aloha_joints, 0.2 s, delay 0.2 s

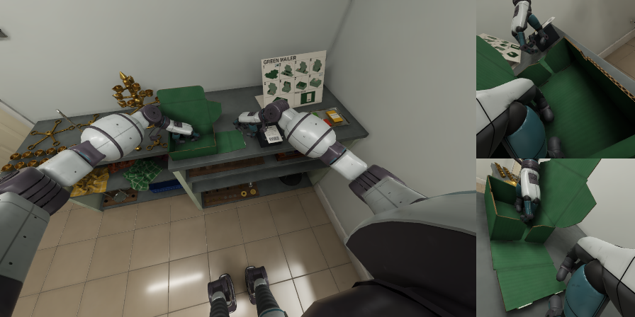R joints 43 40 -34 94 59 -53 -17, 728 -197 42, 10 10 -99, 73 66 14, 16, tips 24 33 133, 26 84 135, 8 54 93. L joints 73 33 -75 68 100 -54 -71, 776 115 -1, 11 -1 -99, -4 100 -1, 16, tips 23 -33 130, 26 -83 131, 9 -54 92. Torso joints 530. Base. Camera 141 -18 694, 54 -13 -83, -24 -97 0
[1.282, 0.576, -1.303, 1.180, 1.749, -0.944, -1.236, 0.13, 0.023, -0.033, 0.130, 0.026, -0.083, 0.131, 0.009, -0.054, 0.092, 0.751, 0.690, -0.598, 1.642, 1.031, -0.929, -0.290, 0.14, 0.024, 0.033, 0.133, 0.026, 0.084, 0.135, 0.008, 0.054, 0.093, 0.530, 0.000, 0.000, 0.000]

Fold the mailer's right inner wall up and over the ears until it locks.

[1.271, 0.569, -1.304, 1.159, 1.749, -0.936, -1.257, 0.18, 0.024, -0.029, 0.133, 0.025, -0.087, 0.135, 0.009, -0.054, 0.091, 0.735, 0.658, -0.615, 1.584, 1.015, -0.882, -0.326, 0.13, 0.024, 0.033, 0.133, 0.026, 0.084, 0.136, 0.008, 0.054, 0.093, 0.529, 0.000, 0.000, 0.000]
